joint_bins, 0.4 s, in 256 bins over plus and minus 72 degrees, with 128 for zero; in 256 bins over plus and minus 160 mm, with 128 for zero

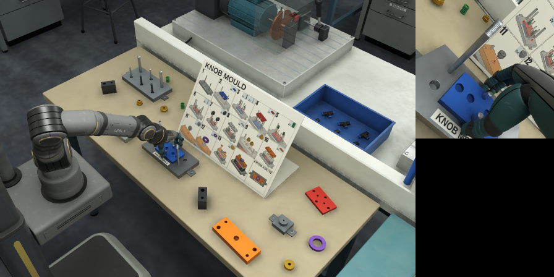R joints -63 -29 -91 134 -34 15 -6, 400 -146 30, 0 0 -100, 100 0 0, 52, tips 12 4 105, 18 69 105, 3 70 105. Torso joints 488. Base. Camera -239 -983 1151, 49 50 -71, 72 -70 0

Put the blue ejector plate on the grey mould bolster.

132 127 133 127 129 131 128 197 128 123 128 128 134 128 128 134 128 128 128 128 128
